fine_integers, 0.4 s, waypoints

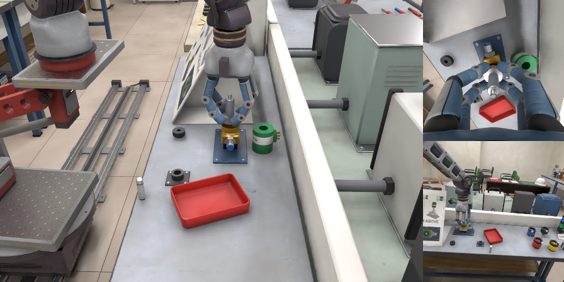R 805 -328 79, 1 0 -100, 99 -15 1, 12, tips 19 -14 146, 18 14 145, -18 13 146, -18 -14 146. Base. Camera 866 -1019 463, -12 83 -54, 99 13 -2
80497,-32816,7890,23791,20391,52,1162,1865,-1363,14591,1842,1398,14541,-1842,1294,14617,-1842,-1355,14594,0,0,0

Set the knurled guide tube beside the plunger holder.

80542,-32861,8166,23831,20344,51,0,1765,-653,14290,1942,312,14052,-1742,303,14120,-1742,-392,14187,2,20,3
